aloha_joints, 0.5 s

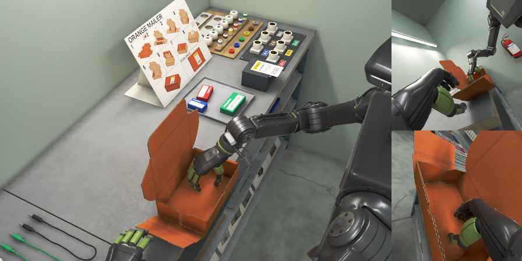R joints 38 27 -52 106 38 -70 15, 462 -34 837, 0 1 -100, 74 67 0, 43, tips 15 16 124, 21 75 125, 4 75 125, -12 77 122, -27 78 109. L joints 34 49 -28 59 142 -90 -96, 471 290 927, 9 -76 -64, -7 64 -77, 48, tips 15 -15 125, 21 -78 126, 4 -79 125, -13 -78 122, -28 -81 110. Torso joints 424. Base. Camera 119 696 1797, 34 -66 -67, -89 -46 0
[0.598, 0.857, -0.487, 1.033, 2.477, -1.579, -1.678, 0.50, 0.015, -0.015, 0.125, 0.021, -0.078, 0.126, 0.004, -0.079, 0.125, -0.013, -0.078, 0.122, -0.028, -0.081, 0.110, 0.663, 0.472, -0.916, 1.853, 0.671, -1.226, 0.268, 0.45, 0.015, 0.016, 0.124, 0.021, 0.075, 0.125, 0.004, 0.075, 0.125, -0.012, 0.077, 0.122, -0.027, 0.078, 0.109, 0.424, 0.000, 0.000, 0.000]

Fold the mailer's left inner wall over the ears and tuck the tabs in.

[0.585, 0.747, -0.549, 0.988, 2.438, -1.527, -1.765, 0.48, 0.015, -0.016, 0.125, 0.021, -0.078, 0.126, 0.004, -0.078, 0.125, -0.013, -0.079, 0.122, -0.028, -0.080, 0.110, 0.641, 0.475, -0.924, 1.839, 0.653, -1.195, 0.262, 0.29, 0.016, 0.022, 0.124, 0.021, 0.074, 0.125, 0.004, 0.075, 0.125, -0.012, 0.077, 0.122, -0.027, 0.078, 0.109, 0.424, 0.000, 0.000, 0.000]
